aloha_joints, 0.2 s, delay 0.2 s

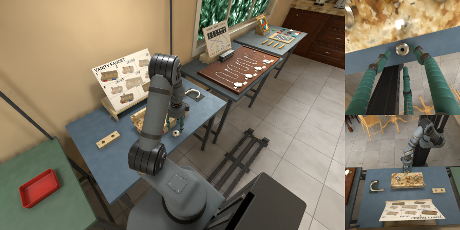R joints -8 69 37 114 -9 33 82, 384 -283 81, 0 -1 -100, 49 -87 1, 72. Torso joints 776. Base. Camera -3 114 808, 49 -46 -74, -69 -73 0
[-0.137, 1.196, 0.641, 1.988, -0.163, 0.583, 1.431, 0.56, 0.776, 0.000, 0.000, 0.000]

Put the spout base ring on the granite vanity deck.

[-0.141, 1.205, 0.699, 1.992, -0.142, 0.512, 1.412, 0.56, 0.776, 0.000, 0.000, 0.000]
